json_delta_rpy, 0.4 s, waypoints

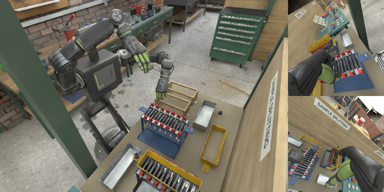R 425 2 625, 0 0 -100, 100 0 0, 96, tips 15 -12 123, 21 106 124, 4 106 125, -13 107 122, -28 104 102. L 431 161 299, 0 0 -100, -36 93 0, 15, tips 15 -26 124, 15 -67 125, 6 -43 74, -10 -41 66, -21 -39 59. Base. Camera 904 -478 1024, -52 54 -67, 75 66 -5

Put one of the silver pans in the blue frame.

{"right": {"position": {"x": 1.8, "y": 7.0, "z": 0.0}, "rotation": {"roll": -0.3, "pitch": 0.0, "yaw": 0.0}, "thumb": {"thumb_x": -0.1, "thumb_y": 0.0, "thumb_z": 0.0}}, "left": {"position": {"x": 0.3, "y": 5.6, "z": -2.0}, "rotation": {"roll": -0.2, "pitch": -0.1, "yaw": -0.5}, "grip": 0.14, "thumb": {"thumb_x": 0.2, "thumb_y": 0.2, "thumb_z": 0.0}, "index": {"index_x": 0.8, "index_y": -0.1, "index_z": -0.9}, "middle": {"middle_x": -0.1, "middle_y": -0.4, "middle_z": -0.2}, "ring": {"ring_x": 0.0, "ring_y": 0.0, "ring_z": 0.1}, "little": {"little_x": 0.2, "little_y": -0.1, "little_z": 0.0}}, "base": {"forward": 18.9, "left": 75.8, "turn_left": -7.5}}
